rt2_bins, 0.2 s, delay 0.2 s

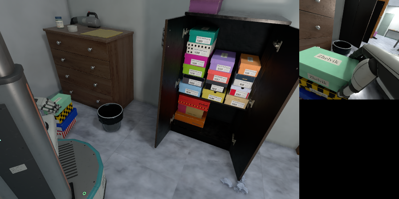R 654 -45 319, 21 -41 -89, -52 -81 26, 123, tips 20 -8 176, 31 143 179, 5 130 179, -17 132 173, -40 145 147. Base. Camera -776 -241 1227, 73 -40 -55, -46 -89 4

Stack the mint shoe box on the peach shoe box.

0 128 128 136 128 128 128 52 128 128 128 128 128 128 128 128 128 128 127 128 128 127 128 128 128 128
